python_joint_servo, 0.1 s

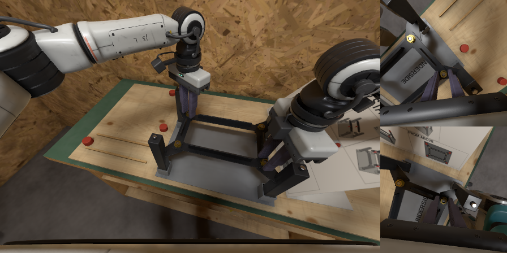R joints 121 56 -113 134 -75 81 164, 319 -209 154, 0 0 -100, -100 0 0, 27. L joints 97 8 -92 71 -82 91 -164, 511 6 155, 0 0 -100, 73 68 0, 27. Torso joints 355. Base. Head 0 50. Camera 147 0 505, 64 0 -77, 0 -100 0
right.servo_j([2.107, 0.977, -1.966, 2.336, -1.313, 1.417, 2.855])
right.gripper.move(0.027)
left.servo_j([1.701, 0.138, -1.610, 1.235, -1.439, 1.595, -2.865])
left.gripper.move(0.027)
torso.move(0.355)
base.move(0.000, 0.000, 0.000)
head.move(0.001, 0.873)

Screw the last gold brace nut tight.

right.servo_j([2.088, 0.984, -1.942, 2.342, -1.323, 1.429, 2.649])
left.servo_j([1.705, 0.136, -1.615, 1.235, -1.433, 1.591, -2.647])
